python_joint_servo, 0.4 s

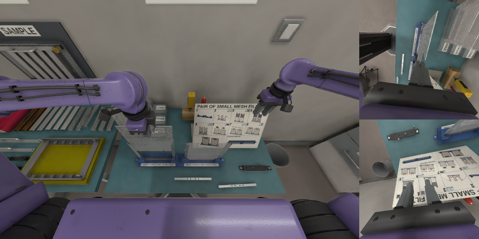R joints 157 56 17 106 -37 -87 49, 470 -375 1011, 0 0 -100, 0 100 0, 31. L joints 131 48 71 132 -31 -99 17, 339 123 1054, 0 0 -100, 100 0 0, 1. Torso joints 745. Base. Head 0 55. Camera 122 0 1450, 57 0 -82, 0 -100 0
right.servo_j([2.737, 0.973, 0.291, 1.851, -0.640, -1.510, 0.853])
right.gripper.move(0.031)
left.servo_j([2.290, 0.835, 1.231, 2.296, -0.548, -1.722, 0.302])
left.gripper.move(0.001)
torso.move(0.745)
base.move(0.000, 0.000, 0.000)
head.move(0.001, 0.959)

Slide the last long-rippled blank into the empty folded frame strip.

right.servo_j([2.738, 0.972, 0.292, 1.850, -0.638, -1.512, 0.853])
left.servo_j([2.056, 0.818, 1.112, 2.365, -0.961, -1.513, 0.317])
left.gripper.move(0.000)
head.move(0.000, 0.959)
